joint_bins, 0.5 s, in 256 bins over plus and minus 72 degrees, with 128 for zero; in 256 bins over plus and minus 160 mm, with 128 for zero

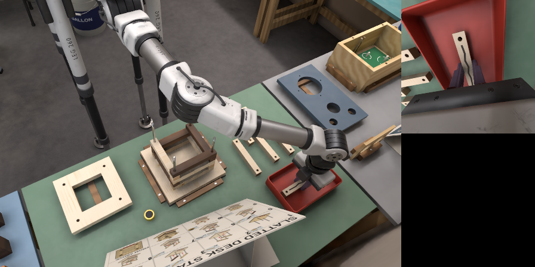R joints 3 85 -98 54 -89 80 -38, 850 268 21, 0 0 -100, 100 -1 0, 19. Torso joints 660. Base. Camera 980 -242 841, -45 34 -83, 53 84 6

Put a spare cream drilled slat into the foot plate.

128 128 128 129 128 128 128 89 128 128 128 128
